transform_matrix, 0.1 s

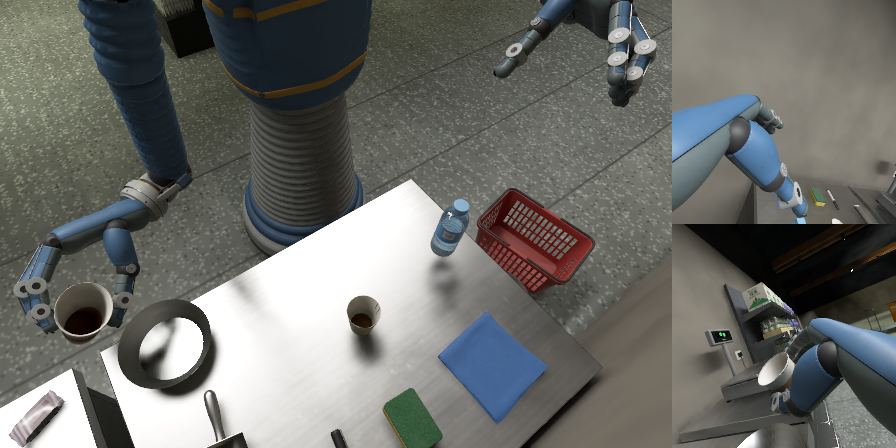R 580 -761 142, 80 -46 -38, -26 -85 47, 64, tips 27 29 198, 37 119 199, 7 117 199, -22 115 194. L 752 84 389, 34 -83 -44, -91 -18 -37, 154, tips 26 17 196, 37 -167 198, 7 -168 200, -22 -169 194. Camera 1017 -562 797, -45 33 -83, 57 82 2
right matrix: 0.538 -0.260 0.802 0.580 0.275 -0.845 -0.458 -0.761 0.797 0.467 -0.383 0.142; gripper: 0.064; thumb: 0.027 0.029 0.198; index: 0.037 0.119 0.199; middle: 0.007 0.117 0.199; ring: -0.022 0.115 0.194
left matrix: -0.232 -0.911 0.342 0.752 -0.531 -0.176 -0.829 0.084 0.815 -0.374 -0.443 0.389; gripper: 0.154; thumb: 0.026 0.017 0.196; index: 0.037 -0.167 0.198; middle: 0.007 -0.168 0.200; ring: -0.022 -0.169 0.194

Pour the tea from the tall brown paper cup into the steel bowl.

right matrix: 0.539 -0.263 0.800 0.580 0.273 -0.844 -0.462 -0.763 0.797 0.467 -0.383 0.141; gripper: 0.049; thumb: 0.027 0.035 0.197; index: 0.037 0.115 0.199; middle: 0.007 0.115 0.199
left matrix: -0.233 -0.910 0.342 0.751 -0.530 -0.176 -0.829 0.084 0.815 -0.374 -0.442 0.389
